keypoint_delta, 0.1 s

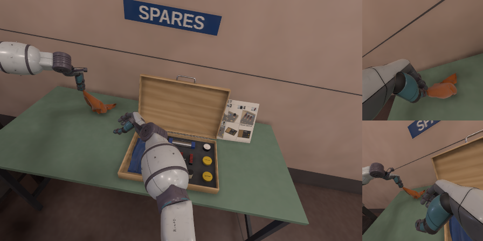R -220 620 599, -82 57 9, 11 0 99, 49, tips 21 24 153, 30 93 154, 6 93 154. L -555 667 951, 0 100 0, 25 0 -97, 0, tips 21 -53 152, 31 -67 156, 7 -51 149. Base. Camera 928, 9 67 74, 99 -13 0

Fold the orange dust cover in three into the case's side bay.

R500500500t500500500m500499500 L506464484500500496500500505t506465482i496532485m500502498 B500500500
